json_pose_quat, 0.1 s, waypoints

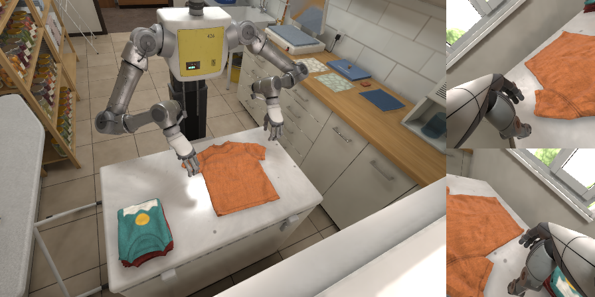R 527 -211 123, 4 1 -100, 95 31 4, 85, tips 10 1 134, 25 102 136, 7 102 135, -11 102 131. L 480 222 112, -1 1 -100, -100 9 1, 53, tips 13 -16 134, 25 -85 135, 7 -86 135, -11 -86 131. Base. Camera 1050 -355 829, -58 33 -74, 41 91 9
{"right": {"position": [0.527, -0.211, 0.123], "rotation": [0.013, 0.589, 0.808, 0.013], "gripper": 0.085, "thumb": [0.010, 0.001, 0.134], "index": [0.025, 0.102, 0.136], "middle": [0.007, 0.102, 0.135], "ring": [-0.011, 0.102, 0.131]}, "left": {"position": [0.480, 0.222, 0.112], "rotation": [0.002, 0.675, -0.738, -0.007], "gripper": 0.053, "thumb": [0.013, -0.016, 0.134], "index": [0.025, -0.085, 0.135], "middle": [0.007, -0.086, 0.135], "ring": [-0.011, -0.086, 0.131]}, "base": [0.000, 0.000, 0.000]}

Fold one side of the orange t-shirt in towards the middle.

{"right": {"position": [0.526, -0.198, 0.123], "rotation": [0.012, 0.570, 0.822, 0.013], "gripper": 0.067, "thumb": [0.013, 0.012, 0.135], "index": [0.025, 0.092, 0.136], "middle": [0.007, 0.091, 0.135], "ring": [-0.011, 0.093, 0.131]}, "left": {"position": [0.500, 0.216, 0.112], "rotation": [0.002, 0.642, -0.767, -0.008], "gripper": 0.036, "thumb": [0.015, -0.026, 0.134], "index": [0.025, -0.074, 0.135], "middle": [0.007, -0.076, 0.135], "ring": [-0.011, -0.075, 0.132]}}
